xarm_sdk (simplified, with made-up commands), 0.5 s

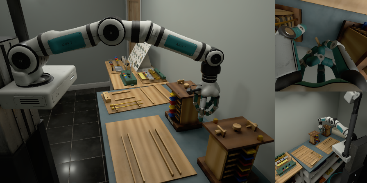R 799 10 180, 1 -4 -100, 47 88 -3, 53, tips 0 -70 147, 14 -3 147, -12 -17 93, 8 -11 123, -13 -6 147. Base. Camera 520 -747 647, -3 90 -44, 100 3 -1
arm.set_servo_cartesian([799.2, 9.5, 180.1, -178.4, 1.5, 151.9])
arm.set_gripper_position(288)
arm.move_thumb(0.0, -69.7, 147.1)
arm.move_index(14.2, -2.9, 147.4)
arm.move_middle(-12.2, -17.1, 93.0)
arm.move_ring(8.0, -10.9, 122.7)
arm.move_little(-13.5, -5.6, 146.6)
base.move(0.0, 0.0, 0.0)

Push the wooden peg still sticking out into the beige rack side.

arm.set_servo_cartesian([789.1, 32.8, 246.3, -181.0, -7.9, 104.4])
arm.move_thumb(0.0, -69.8, 147.0)
arm.move_index(6.9, -2.3, 143.9)
arm.move_middle(-11.9, -16.9, 93.6)
arm.move_ring(8.1, -11.1, 122.9)
arm.move_little(-7.3, -5.1, 143.8)
base.move(0.1, 0.0, 0.0)
